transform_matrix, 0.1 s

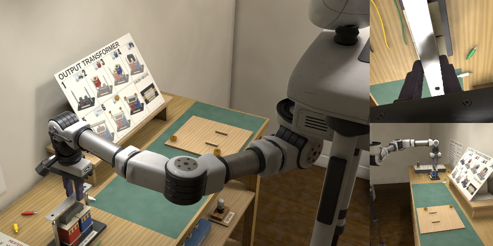R 770 294 156, 0 0 -100, 100 0 0, 25. Base. Camera 16 1046 1016, 40 -75 -52, -88 -47 0
matrix: -0.003 1.000 0.002 0.770 1.000 0.003 0.004 0.294 0.004 0.002 -1.000 0.156; gripper: 0.025
base: 0.000 0.000 0.000

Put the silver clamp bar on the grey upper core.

matrix: -0.003 1.000 0.002 0.770 1.000 0.003 0.005 0.294 0.005 0.002 -1.000 0.145; gripper: 0.014
